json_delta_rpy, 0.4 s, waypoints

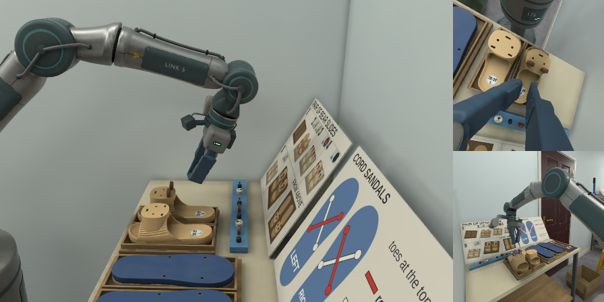R 550 -224 137, -26 34 -90, 49 85 19, 13. Base. Camera 111 -1013 517, 52 78 -34, 83 -56 0

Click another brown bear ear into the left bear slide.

{"arm": {"position": {"x": 31.5, "y": -15.6, "z": -11.7}, "rotation": {"roll": -0.2, "pitch": 1.1, "yaw": -41.9}}, "base": {"forward": -0.2, "left": 0.0, "turn_left": 0.0}}
